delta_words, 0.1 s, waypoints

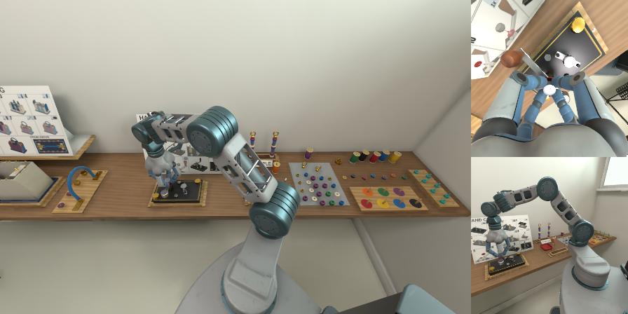R -289 636 499, 0 100 -1, 2 -1 -100, 19, tips 0 -19 156, 18 0 157, 0 19 157, -19 0 157. Base. Head -43 45. Camera 744, 0 71 71, 100 0 0

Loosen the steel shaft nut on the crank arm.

R up 1 cw 1 open 9t500494500i506500500m500505500r494500500 B500500499 E502500
